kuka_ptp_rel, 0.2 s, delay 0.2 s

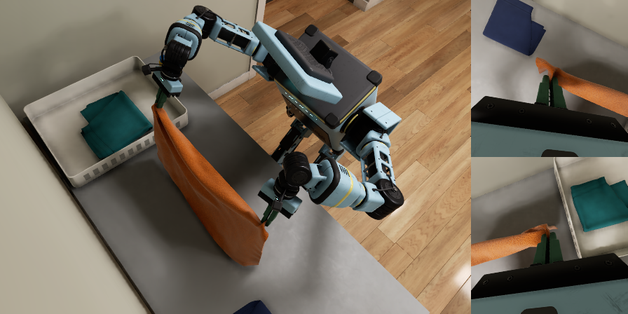R joints 150 44 -97 86 93 -89 46, 611 -290 363, 44 -3 -90, -8 -100 0, 4. L joints 139 41 -80 86 -98 100 -127, 610 274 361, 43 8 -90, 17 -98 0, 4. Torso joints 386. Base. Camera 996 491 1367, -38 -37 -84, -76 64 6

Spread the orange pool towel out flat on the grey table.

R: GRIP(1.2)
L: GRIP(1.4)
